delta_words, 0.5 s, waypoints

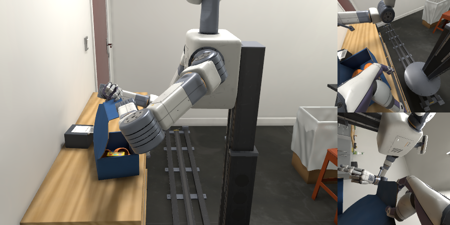R -248 475 1378, -14 18 -97, 73 -65 -23, 41, tips 15 19 124, 23 75 125, 6 76 125, -10 40 66, -21 39 60. L -74 616 1191, 32 92 -21, 8 -25 -97, 96, tips 15 12 123, 24 -105 125, 6 -106 125, -10 -40 66, -21 -39 60. Base. Camera 730, 1 35 94, 100 -1 0

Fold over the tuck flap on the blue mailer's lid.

R left 2 down 8 near 1 tipaway 6 cw 1 tipleft 21 open 5t491495499i502502501m500499500r500500500l500501500 L right 0t500500500i499499499m500501500r500500500l500500500 B500500500
